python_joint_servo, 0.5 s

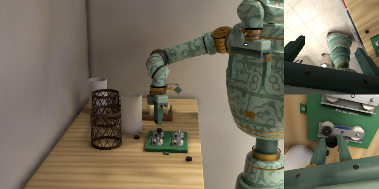R joints 67 49 -72 105 -145 113 38, 443 -242 988, -1 0 -100, 37 93 -1, 24. L joints 127 36 -107 75 157 -123 80, 517 253 1280, 0 0 -100, 0 -100 0, 110. Torso joints 411. Base. Camera 1572 1026 1593, -61 -74 -28, -77 63 0
right.servo_j([1.162, 0.847, -1.249, 1.839, -2.526, 1.973, 0.667])
right.gripper.move(0.024)
left.servo_j([2.210, 0.628, -1.873, 1.313, 2.746, -2.153, 1.400])
left.gripper.move(0.110)
torso.move(0.411)
base.move(0.000, 0.000, 0.000)

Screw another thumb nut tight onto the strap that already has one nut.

right.servo_j([1.193, 0.635, -1.310, 1.644, -2.557, 1.930, 0.598])
right.gripper.move(0.014)
